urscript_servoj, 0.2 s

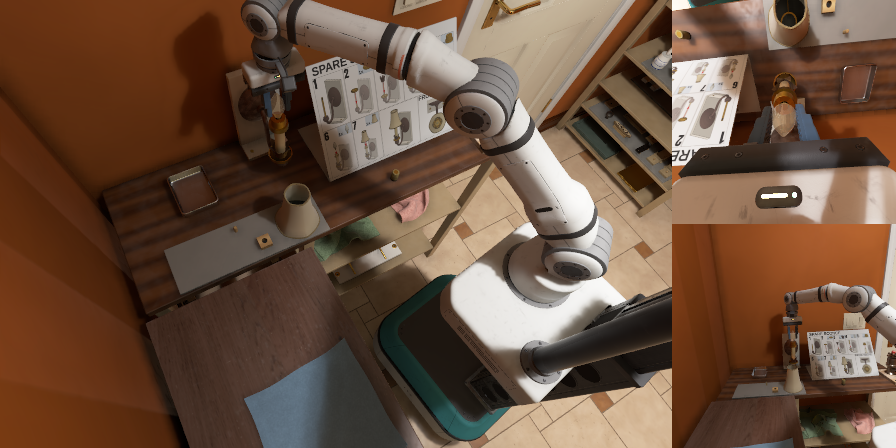R joints -28 44 50 0 87 38, 652 318 260, -2 -1 -100, 17 99 -1, 31. Torso joints 481. Base. Camera 111 641 962, 32 -33 -89, -60 -79 7
servoj([-0.4936, 0.7704, 0.8713, -0.0002, 1.5236, 0.6610])
rq_move(183)
set_torso([0.481])
set_base([0.000, 0.000, 0.0000])

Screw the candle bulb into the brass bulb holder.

servoj([-0.4945, 0.7726, 0.8678, -0.0011, 1.5180, 1.2166])
rq_move(189)
